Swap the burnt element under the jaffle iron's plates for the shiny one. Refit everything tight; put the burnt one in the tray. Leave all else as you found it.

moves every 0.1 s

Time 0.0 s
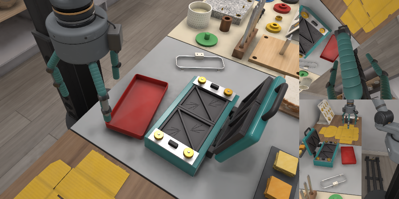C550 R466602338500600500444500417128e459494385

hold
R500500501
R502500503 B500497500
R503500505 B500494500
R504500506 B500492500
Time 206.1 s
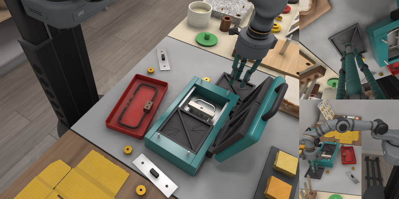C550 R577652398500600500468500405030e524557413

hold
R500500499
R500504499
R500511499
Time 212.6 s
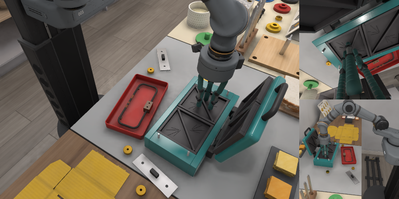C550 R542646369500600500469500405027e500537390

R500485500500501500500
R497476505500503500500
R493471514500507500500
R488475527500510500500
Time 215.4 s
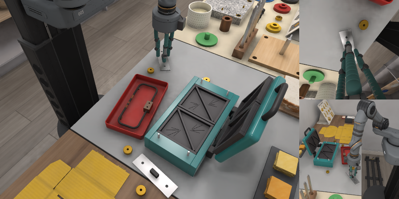C550 R512657441500600500418500443033e496526436

R500508500
hold
hold
R500500500500500500475
hold
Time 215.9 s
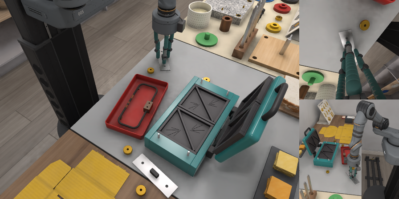C550 R512658441500600500418500443033e497528437

hold
hold
hold
hold
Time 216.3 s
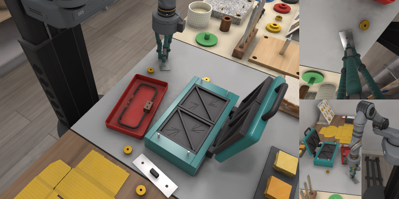C550 R512658441500600500418500443016e497528437

hold
hold
hold
hold
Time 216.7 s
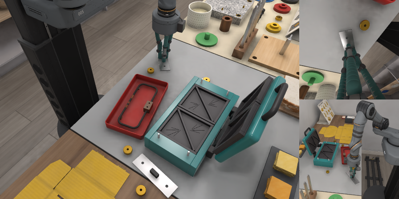C550 R512658441500600500418500443015e497528437

hold
hold
R500487500
R500474500
R500462500
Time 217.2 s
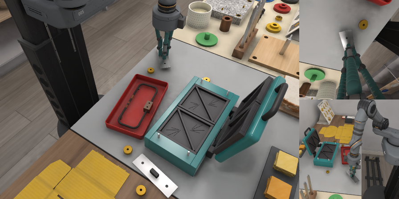C550 R513653441500600500418500443015e494523436

R500455500
R504454495500498501500
R509460487500494501500
R519476476500489500500
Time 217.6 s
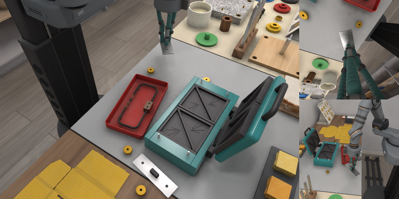C550 R514634438500600500420500440015e484510430

R526492465500485500500
R530500460500483500500
R530500459500483500500
R529500461499483499500
